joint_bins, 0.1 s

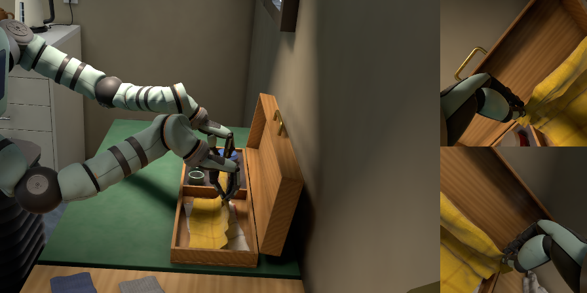R joints 59 27 -25 76 41 -81 58, 696 -163 940, 23 0 -97, 97 0 23, 0, tips 12 28 104, 18 38 104, 3 36 104. L joints 69 16 -39 68 37 -83 74, 687 34 937, 23 0 -97, -97 0 -23, 0, tips 12 -29 105, 18 -40 105, 3 -41 106. Torso joints 238. Base. Camera 630 -1145 1483, 3 92 -40, 100 0 8

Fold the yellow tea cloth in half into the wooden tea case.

129 127 126 121 125 135 126 0 128 128 128 128 128 128 128 128 128 130 127 127 120 126 136 125 0 128 128 128 128 128 128 128 128 128 128 128 128 128
